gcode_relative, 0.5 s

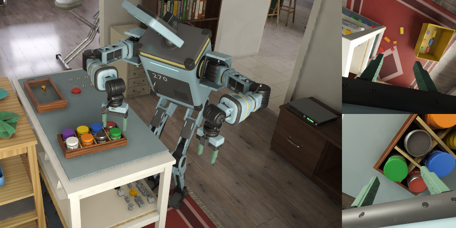R 573 -24 95, 1 1 -100, 31 -95 0, 85. L 549 435 116, -1 -1 -100, 32 95 -1, 62. Base. Camera 1720 802 1072, -76 -36 -53, -48 87 9

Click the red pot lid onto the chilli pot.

T1 G91 G1 X-51.0 Y-95.8 Z6.7
